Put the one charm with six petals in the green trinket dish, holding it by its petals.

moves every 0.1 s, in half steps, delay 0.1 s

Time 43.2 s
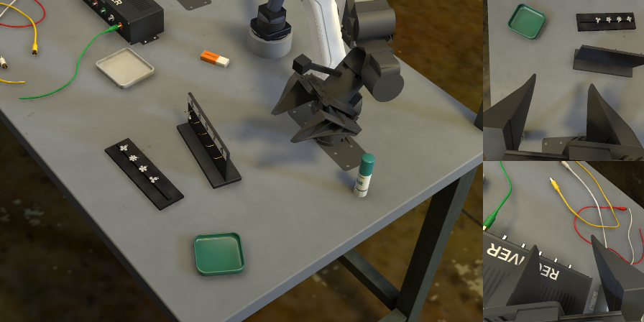C546 R422757633444568454418450526075 L530745503442576470454500589075

hold
L498502501500502500500
L494506502501508497497
L487508506499516496500
L478508510498524497497
L472506512497530495500
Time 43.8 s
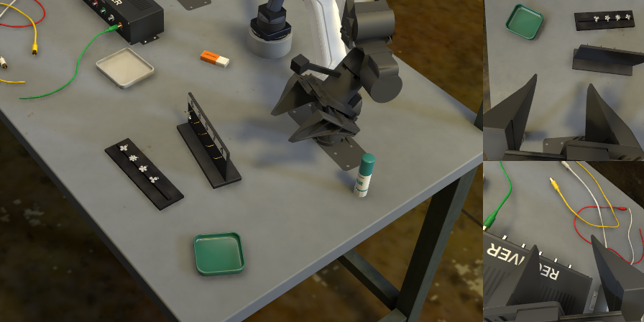C546 R422757633444568454418450526075 L529745504441576474460501592069

L466506514494536495496
L462506516493540493500
L460504515490542492497
L460504515490542492500
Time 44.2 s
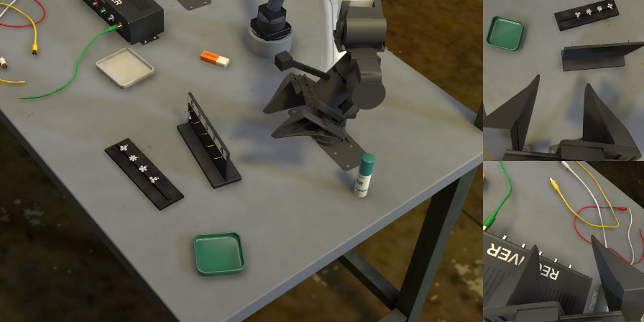C546 R422757633444568454418450526075 L522747508438577486482503598062

L459504514489544495497
L460506513489542495500
L460506513489542495497
L460506515489542495500
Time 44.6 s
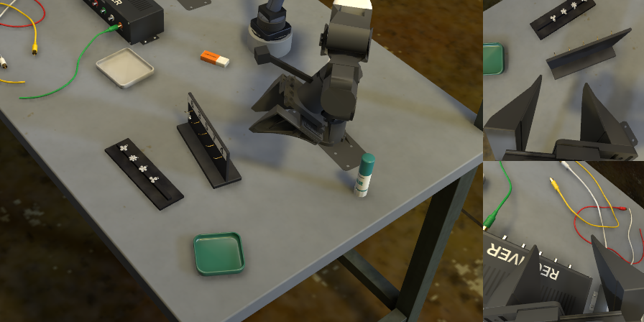C546 R422757633444568454418450526075 L515748512438578500510508599056

L459506514491544497497
L459506514489544498500
L459506514489544498496
L460504515489544498500
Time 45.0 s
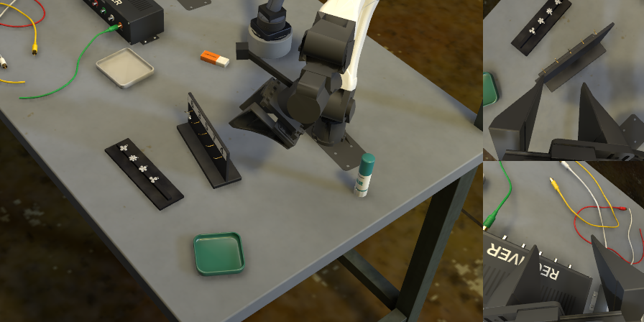C546 R422757633444568454418450526075 L508749515440579512533510594053

L459506514489542498497
L459506514488542501500
L457508515488544501497
L459508514490544500500
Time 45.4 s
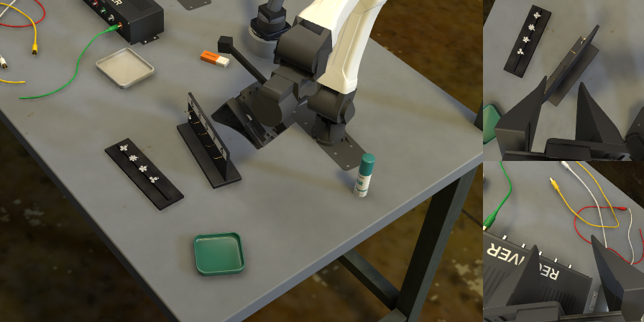C546 R422757633444568454418450526075 L501751519446580524557514581046

L457508515490544500497
L458508517490544500500
L460510520491544501497
L462512519493544500500
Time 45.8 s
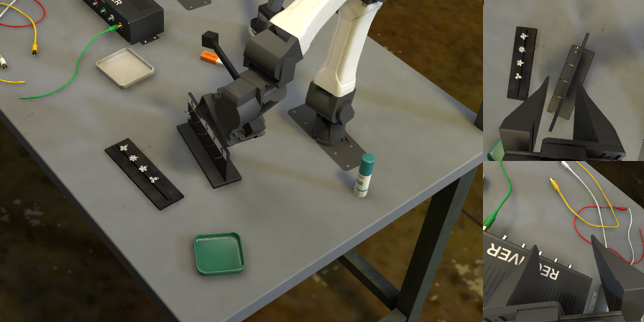C546 R422757633444568454418450526075 L493752523455582536579518559037

L462516519493544500496
L462518519493544500500
L462520519493544500497
L462522519494544502500
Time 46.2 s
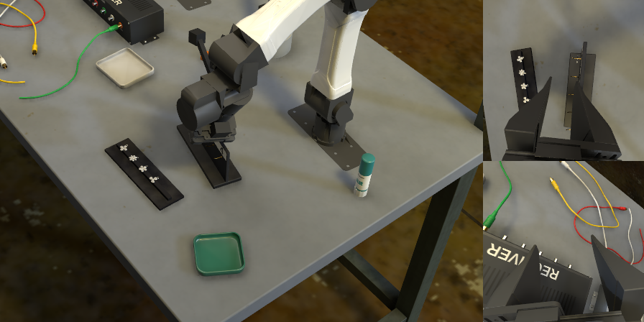C546 R422757633444568454418450526075 L486755527463583543590520538033

L464522518494546502497
L465522519496546501500
L465522519496544501500
L465520519496542501500
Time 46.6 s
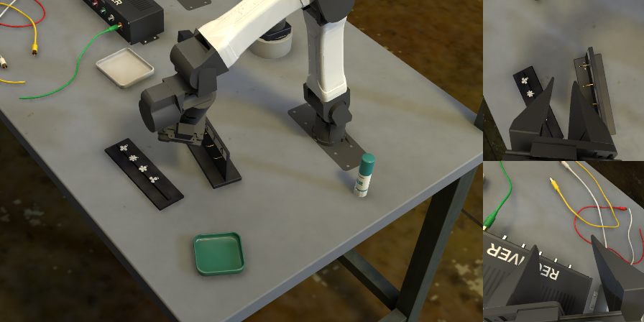C546 R422757633444568454418450526075 L479758531476584550597523507027

L470520516497538502497
L476516511498530501500
L484514508499522498500
L491508504499514498500
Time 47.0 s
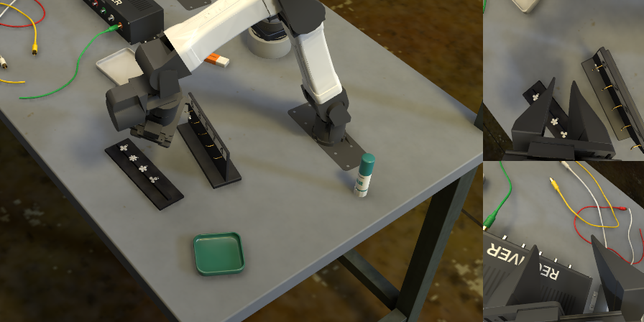C546 R422757633444568454418450526075 L474761533484584552596525488024

L495506503
hold
hold
hold
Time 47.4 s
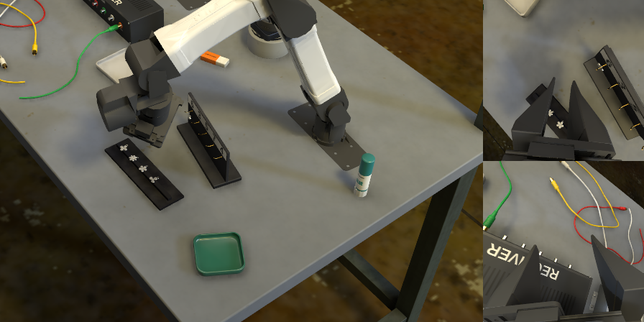C546 R422757633444568454418450526075 L472762534487584553595525483024

L501506502498506497500
L503508501496510498500
L506510501493516497500
L507512503492520496500
L511514505489528495500
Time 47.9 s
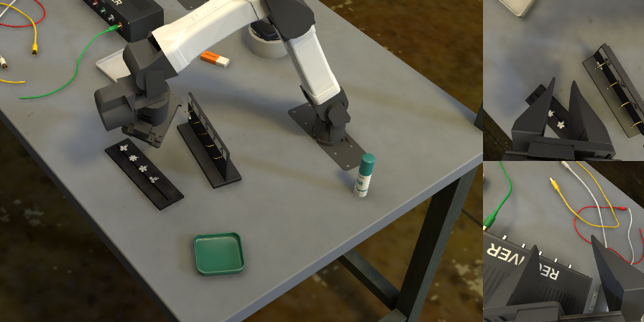C546 R422757633444568454418450526075 L473762534491585552594524477024

L513518505487534495500
L516518506487538495500
L516520506487540495500
L516520506487542495500
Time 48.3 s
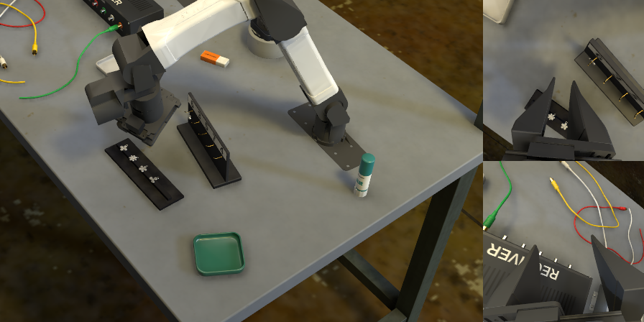C546 R422757633444568454418450526075 L475765535502589546588520457024

L516520506488542493500
L516518506488544493500
L518518505488544493500
L515518504490544492500
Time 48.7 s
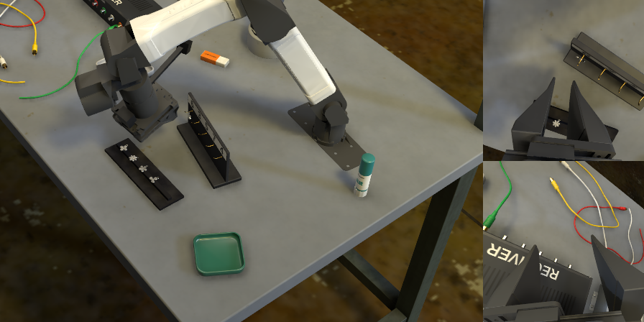C546 R422757633444568454418450526075 L478768536515592536574514434024

L515518504492540491500
L512516504492536491500
L512512504493530493500
L507510503494522495500
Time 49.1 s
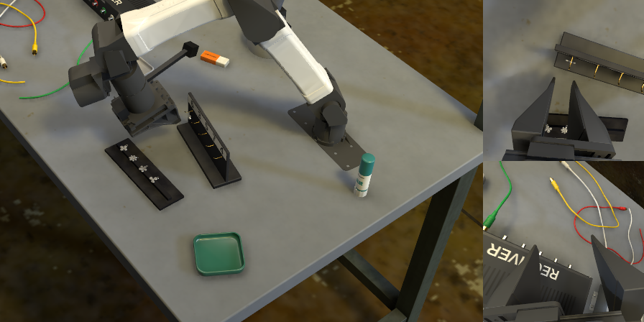C546 R422757633444568454418450526075 L481771536526593526556507418024

L506508501497516495500
hold
hold
hold
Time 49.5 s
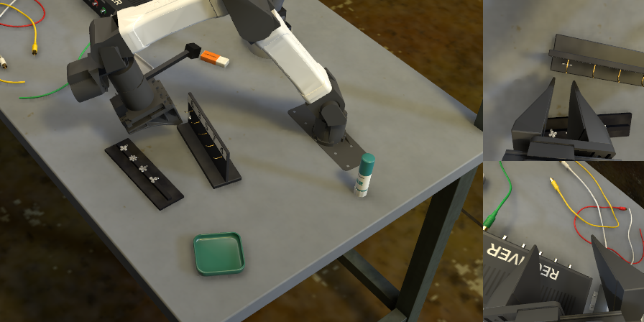C546 R422757633444568454418450526075 L482772537529593522550504414024

L505500504499502498500
L509500506497500499500
L516504509
L521504510496500498500
L520498511497500499500
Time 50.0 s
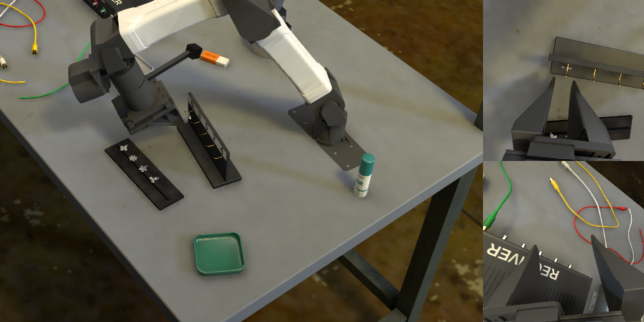C546 R422757633444568454418450526075 L483773538531593522550504414024

L515494511
L511494509
L507496507
L503496505
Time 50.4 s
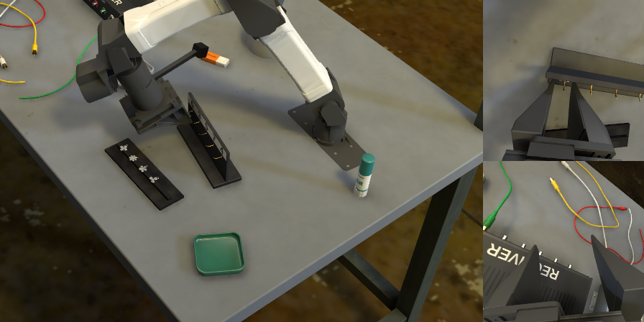C546 R422757633444568454418450526075 L487773539532592521550503414024

L502496503499498503500
hold
hold
L496496505501500504500
